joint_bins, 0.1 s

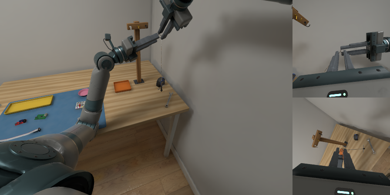R joints 121 -8 -99 61 -74 54 -83, 711 284 429, 47 50 -73, -24 -72 -65, 18. L joints 31 32 9 123 61 -50 43, 682 308 412, 85 -48 21, -47 -51 73, 20. Torso joints 649. Camera 129 44 582, 66 37 -66, 49 -87 0

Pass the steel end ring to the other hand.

128 128 128 128 128 128 128 17 130 127 127 127 127 128 129 39 128
